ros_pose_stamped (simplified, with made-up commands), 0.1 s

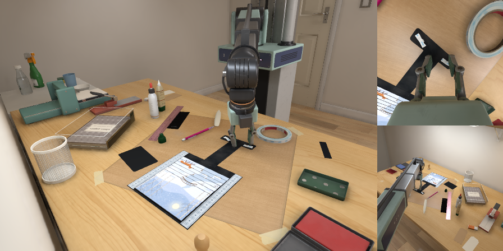R 642 440 20, -24 -14 -96, -77 63 10, 38. Camera 1151 822 382, -56 -70 -44, -76 64 -5
pose: {position: {x: 0.6423, y: 0.4396, z: 0.0201}, orientation: {x: 0.432, y: -0.891, z: 0.010, w: 0.141}}
gripper: {position: 0.0382}

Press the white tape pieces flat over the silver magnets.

pose: {position: {x: 0.6420, y: 0.4366, z: 0.0190}, orientation: {x: 0.431, y: -0.891, z: 0.009, w: 0.143}}
gripper: {position: 0.0384}
